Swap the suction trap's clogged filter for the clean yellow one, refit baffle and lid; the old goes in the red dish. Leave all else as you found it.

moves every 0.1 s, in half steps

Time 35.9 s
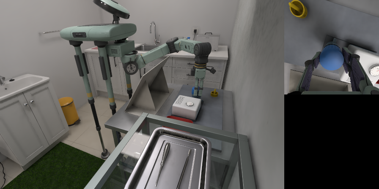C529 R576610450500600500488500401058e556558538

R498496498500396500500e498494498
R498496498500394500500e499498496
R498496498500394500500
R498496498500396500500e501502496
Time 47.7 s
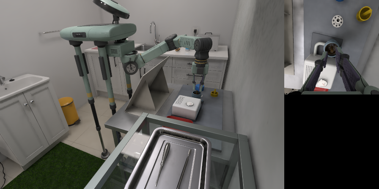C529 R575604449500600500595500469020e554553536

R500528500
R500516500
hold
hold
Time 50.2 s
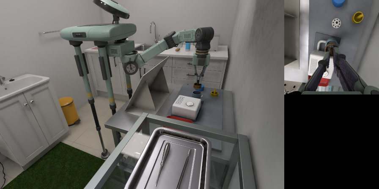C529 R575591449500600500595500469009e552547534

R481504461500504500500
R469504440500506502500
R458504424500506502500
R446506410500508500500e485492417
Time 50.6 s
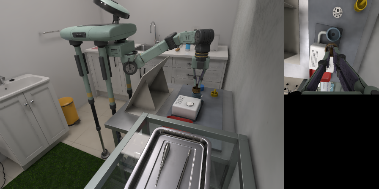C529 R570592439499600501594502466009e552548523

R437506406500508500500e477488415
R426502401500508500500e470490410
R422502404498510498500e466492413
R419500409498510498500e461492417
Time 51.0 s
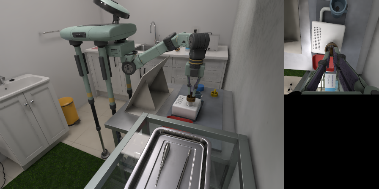C529 R556593417498600502592502460009e546546503

R421498419498508498500e458492424
R427498432498506498500e461494438
R438498446498506498500e465496451
R455496461498504498500e474496466
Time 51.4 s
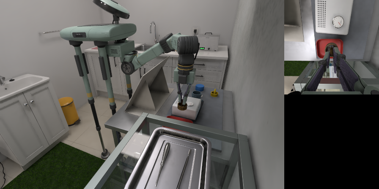C529 R538592399500600501589501454009e537545488

R472496477e484496480
R488500490498502500500
hold
hold
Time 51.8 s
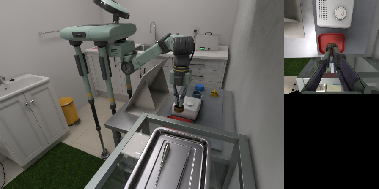C529 R535592396500600500588500453009e535544485

hold
hold
R500510500
R499542496e500500500
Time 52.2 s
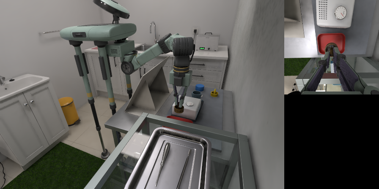C529 R535594396500600500588500453009e536544485

R499584494e500500500
R499606496e502502502
R501604504e505502503
R501570508e503500504
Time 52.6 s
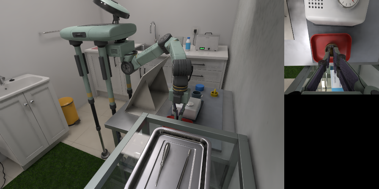C529 R535615395500600500588500453009e536545485

R501532506
hold
R500500500
hold
R500500500500500500519
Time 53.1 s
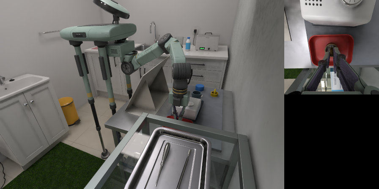C529 R535617396500600500588500453009e536545486

hold
hold
hold
hold
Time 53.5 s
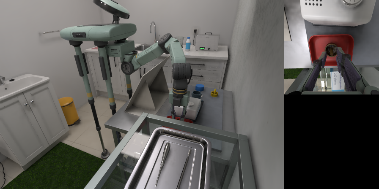C529 R535617396500600500588500453028e536545486

hold
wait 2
R500496500
R505480503e503500506
R510452510500498500500e511500514
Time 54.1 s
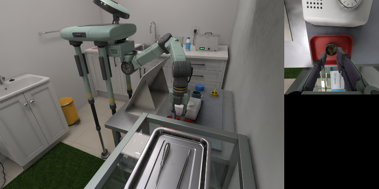C529 R535616396500600500588500453028e536545486

R518424519500494500500e516500522
R525410526500494500500e519500525
R528414532500494500500e519502525
R521436527e513502518
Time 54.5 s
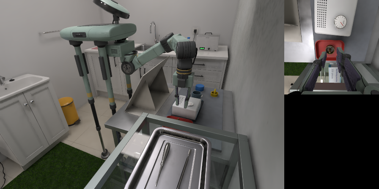C529 R540598402500600499590499456028e540545492

R513466514502498500500
R503492504
hold
hold
hold
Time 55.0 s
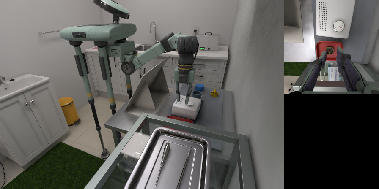C529 R541593403500600500590500457028e540545493

R513500516500498500500e515512514
R528502534500496500500e528518530
R548504553500496502500e533512551
R561504569500496502500e534506567
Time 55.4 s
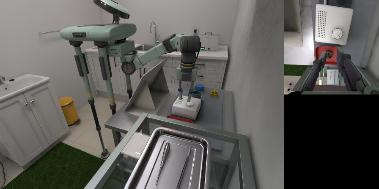C529 R547594411500600500591500459028e545547500

R566504578500494500500e539520574
R569504581500494500500e536524575
R571506583500494500500
R573506583502494500500
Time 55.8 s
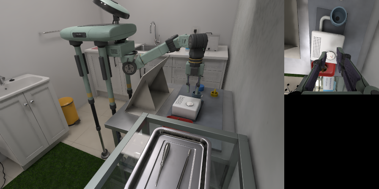C529 R562595429500600499593499463028e552550518

R571504579502494500500
R573506579502494500500
R581510577500494500500
R583512571500496502500
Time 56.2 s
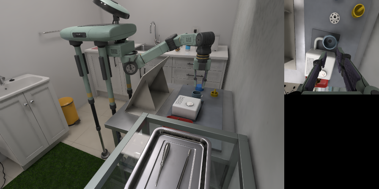C529 R575596444500600500594499467028e554552532

R589514566
R588516560502498500500
R591518557
R593520553
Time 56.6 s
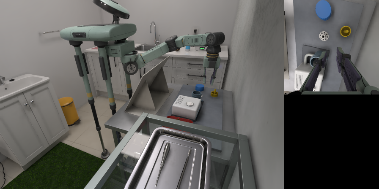C529 R597600461499600500595501469028e555555539

R583528544
R572538538
R545540523
R518536509
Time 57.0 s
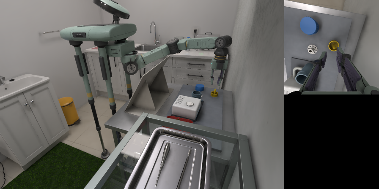C529 R612607469499600500595501469028e557561539

R502522500
R500506498500500498500
R500500500
hold
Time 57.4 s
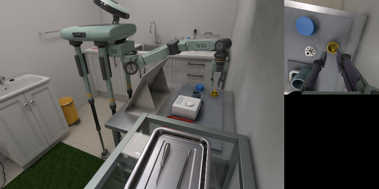C529 R612610470500600500595500469028e557562540

R500502498500500500492
R504516497
R505534495
R503540495e508524501
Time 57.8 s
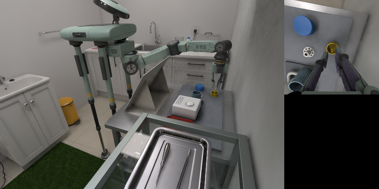C529 R613613469500600500595500469020e558564540

R502536498e507524505
R500520500
hold
hold
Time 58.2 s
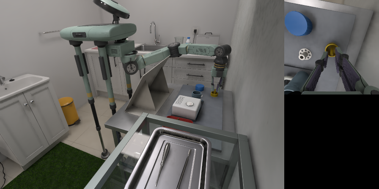C529 R613618469500600500595500469020e559567540

R500500502500500500480
hold
R500500500
hold
